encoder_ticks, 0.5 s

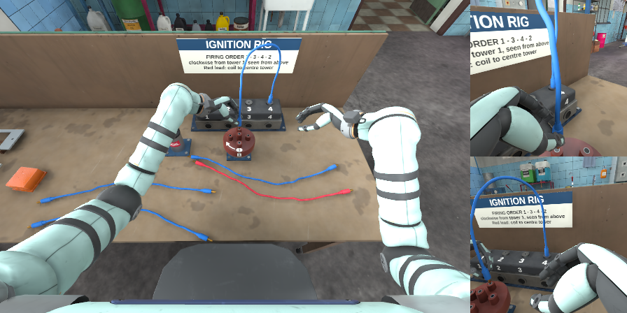R joints 17 26 5 122 77 -89 74, 478 -185 196, 10 76 -64, 99 -13 0, 22, tips 13 22 104, 18 56 106, 3 57 105. L joints 42 12 -15 85 76 -80 45, 546 -9 141, -23 -64 -73, -93 36 -2, 7, tips 12 -28 105, 17 -49 106, 4 -47 104. Torso joints 272. Base. Head 0 52. Camera 117 -1 586, 54 0 -84, 0 -100 0
2245,2344,2108,3436,2927,1040,2885,22,13,22,104,18,56,106,3,57,105,2525,2184,1876,3013,2918,1140,2557,7,12,-28,105,17,-49,106,4,-47,104,272,0,0,2048,2048,2636

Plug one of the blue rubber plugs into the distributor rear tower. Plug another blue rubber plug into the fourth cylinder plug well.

2245,2344,2108,3435,2927,1040,2885,22,12,22,104,18,56,106,3,56,105,2515,2181,1878,3001,2918,1158,2527,0,14,-41,101,17,-41,103,4,-43,102,272,0,0,2048,2047,2635
